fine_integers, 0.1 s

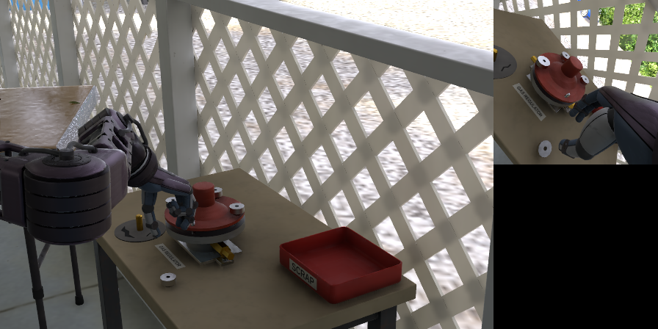R 389 -299 98, -1 -4 -100, 99 -14 0, 35, tips 12 16 104, 20 63 106, 5 63 105, -8 33 56, -18 33 50. Base. Camera -300 -1114 613, 68 64 -36, 67 -74 -3
38915,-29859,9815,23540,20440,-448,3481,1249,1579,10445,1958,6329,10556,530,6311,10536,-824,3349,5577,-1797,3278,5030,0,0,0

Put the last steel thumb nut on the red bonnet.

37429,-30430,5382,23931,20231,-125,3517,1217,1545,10446,1955,6335,10554,526,6317,10533,-835,3380,5565,-1779,3279,5032,1,9,4
